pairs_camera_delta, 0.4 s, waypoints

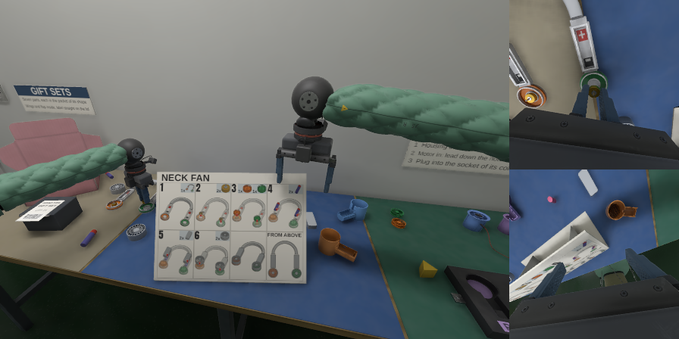R 123 33 553, 0 89 46, 92 18 -34, 110. L -441 118 860, 0 89 46, 84 25 -48, 20. Base. Camera 550, 0 -89 -46

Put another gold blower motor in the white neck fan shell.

R: position x=+0 y=+0 z=+0 rotation rx=+0.1 ry=+0.0 rz=+0.0 | L: position x=-1 y=+1 z=-1 rotation rx=+0.1 ry=+0.1 rz=-0.1 grip=-20 | base forward=+0 left=+0 turn_left=+0.0
